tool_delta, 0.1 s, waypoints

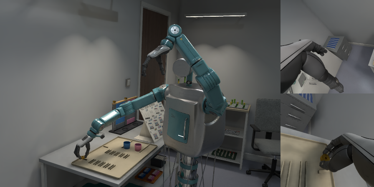R -343 708 1501, 0 100 0, -88 0 -47, 20, tips 14 31 124, 23 66 124, 3 65 123. L 70 125 1216, 0 100 0, 84 0 55, 96, tips 15 12 123, 21 -106 124, 4 -106 125. Base. Camera 750, 1 18 98, 100 -4 0

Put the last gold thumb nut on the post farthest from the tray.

R499501438501500500486t500514496i499494498m500494498 L500500500500500500500 B500500500
